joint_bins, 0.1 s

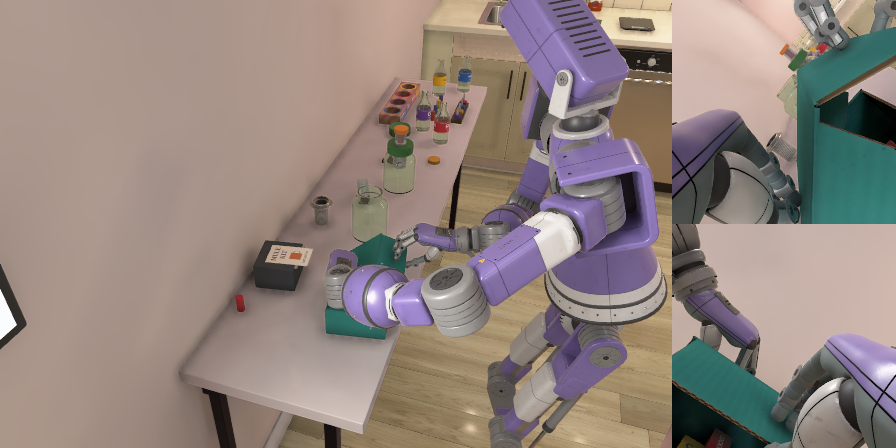R joints 18 19 -65 126 -61 -76 66, 367 11 155, 67 0 -74, 74 1 67, 19, tips 15 28 125, 20 62 125, 4 61 125, -12 59 122. L joints 84 44 -99 80 -22 33 66, 513 68 118, 29 -41 -86, 3 91 -42, 0, tips 14 -42 124, 21 -52 126, 4 -52 125, -13 -51 122. Torso joints 510. Base. Camera 309 1124 1023, 16 -81 -57, -98 -18 -2

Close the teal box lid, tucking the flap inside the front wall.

127 130 126 123 118 132 138 44 128 128 128 128 128 128 128 128 128 128 128 128 128 128 128 128 128 128 128 0 128 128 128 128 128 128 128 128 128 128 128 128 128 128 128 128
